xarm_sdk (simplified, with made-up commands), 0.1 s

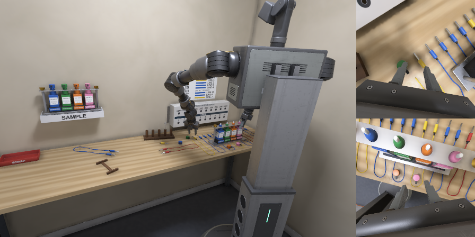R 485 -103 961, 12 16 -98, 77 -64 -1, 45. L 577 257 861, 38 -19 -90, -45 -89 -1, 43. Base. Camera -844 520 1477, 94 -9 -33, -8 -100 5
right.set_servo_cartesian([484.9, -103.1, 960.7, -179.6, -11.7, 50.3])
right.set_gripper_position(345)
left.set_servo_cartesian([577.4, 257.3, 861.0, -179.7, -25.2, -27.1])
left.set_gripper_position(333)
base.move(0.0, 0.0, 0.0)

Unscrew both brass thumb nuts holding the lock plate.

right.set_servo_cartesian([485.1, -104.6, 983.8, -179.8, -7.7, 24.0])
left.set_servo_cartesian([568.1, 239.0, 876.1, -179.7, -22.4, -39.1])
